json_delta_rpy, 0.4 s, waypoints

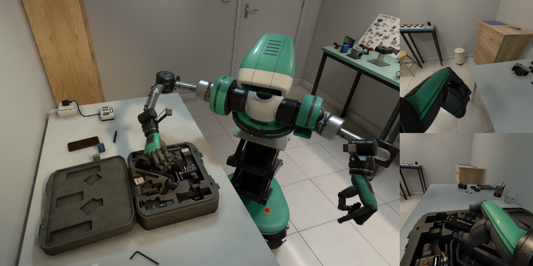R 582 -236 894, 3 60 -80, 93 27 24, 29, tips 15 25 124, 24 69 125, 6 69 125, -10 43 56, -22 41 51. L 624 375 981, 47 -39 -79, -64 -77 0, 0, tips 21 -44 80, 17 -48 124, 6 -44 74, -10 -41 66, -22 -39 59. Base. Camera 1235 215 1615, -73 -35 -58, -45 89 2

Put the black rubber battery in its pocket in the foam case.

{"right": {"position": {"x": 17.9, "y": 117.4, "z": -16.1}, "rotation": {"roll": -3.1, "pitch": -1.8, "yaw": 25.4}, "grip": 0.15, "thumb": {"thumb_x": 3.9, "thumb_y": 30.3, "thumb_z": -11.2}, "index": {"index_x": -1.6, "index_y": -16.3, "index_z": -4.4}, "middle": {"middle_x": -0.4, "middle_y": -14.9, "middle_z": -5.7}, "ring": {"ring_x": -0.1, "ring_y": 0.3, "ring_z": -0.2}, "little": {"little_x": 0.7, "little_y": -0.8, "little_z": 0.6}}, "left": {"position": {"x": 0.1, "y": 0.1, "z": -0.3}, "rotation": {"roll": -0.1, "pitch": 0.0, "yaw": -0.1}, "thumb": {"thumb_x": 0.0, "thumb_y": 0.1, "thumb_z": -0.2}, "index": {"index_x": -0.2, "index_y": 0.1, "index_z": -0.1}, "middle": {"middle_x": 0.0, "middle_y": 0.0, "middle_z": -0.1}, "ring": {"ring_x": 0.0, "ring_y": 0.1, "ring_z": 0.3}, "little": {"little_x": 0.0, "little_y": 0.0, "little_z": -0.1}}, "base": {"forward": 0.0, "left": 0.1, "turn_left": 0.0}}
